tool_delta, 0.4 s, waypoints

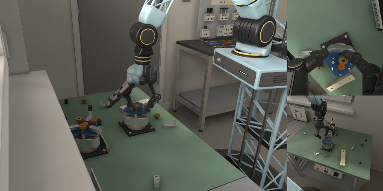R 0 438 910, -1 100 -1, -100 -1 6, 31, tips 0 -27 176, 30 123 158, 0 27 178, -30 123 159. Base. Camera 562, 1 40 92, 100 -2 0

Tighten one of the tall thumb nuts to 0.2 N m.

R481522492499499502499t500499500i500502497m500498499r500502498 B500500498
